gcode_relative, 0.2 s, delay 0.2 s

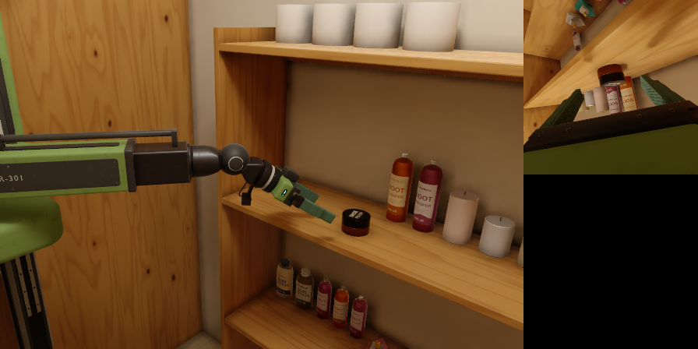R 543 671 74, 51 68 -53, -80 60 0, 110. Camera 1060 -127 510, -63 70 -35, 74 67 1

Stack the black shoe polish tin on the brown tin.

M2
